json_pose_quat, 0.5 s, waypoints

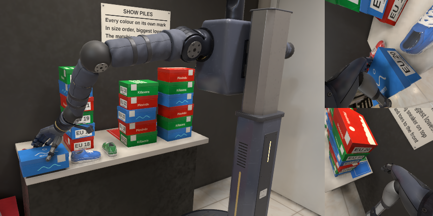R 424 -267 365, 7 -11 -99, 85 53 0, 96, tips 15 -25 116, 21 118 116, 4 120 117, -12 119 113, -27 112 96. L 394 662 63, -10 56 -82, -99 -2 10, 96, tips 16 17 120, 21 -109 121, 4 -107 125, -12 -106 122, -28 -104 103. Base. Camera -664 855 508, 78 -57 -23, -58 -81 4
{"right": {"position": [0.424, -0.267, 0.365], "rotation": [0.054, 0.483, 0.873, -0.030], "gripper": 0.096, "thumb": [0.015, -0.025, 0.116], "index": [0.021, 0.118, 0.116], "middle": [0.004, 0.120, 0.117], "ring": [-0.012, 0.119, 0.113], "little": [-0.027, 0.112, 0.096]}, "left": {"position": [0.394, 0.662, 0.063], "rotation": [0.169, -0.672, 0.678, 0.245], "gripper": 0.096, "thumb": [0.016, 0.017, 0.120], "index": [0.021, -0.109, 0.121], "middle": [0.004, -0.107, 0.125], "ring": [-0.012, -0.106, 0.122], "little": [-0.028, -0.104, 0.103]}, "base": [0.000, 0.000, 0.000]}

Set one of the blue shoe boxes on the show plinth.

{"right": {"position": [0.424, -0.267, 0.366], "index": [0.021, 0.119, 0.116], "little": [-0.028, 0.114, 0.094]}, "left": {"position": [0.392, 0.662, 0.052], "thumb": [0.016, 0.020, 0.118], "index": [0.021, -0.112, 0.119], "middle": [0.004, -0.110, 0.124], "ring": [-0.012, -0.109, 0.120], "little": [-0.028, -0.106, 0.101]}}
